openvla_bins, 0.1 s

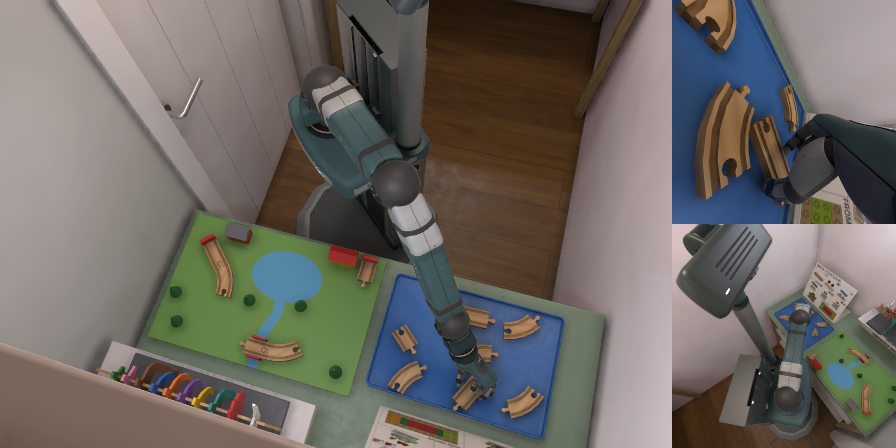R 331 408 1439, -15 70 70, 84 46 -27, 25, tips 16 18 124, 15 74 125, 6 43 71. Base. Camera 2308, -9 -39 -92

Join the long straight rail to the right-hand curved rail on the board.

128 128 128 120 121 124 57 128 128 128 128 128 128 128 128 128 128 128 128
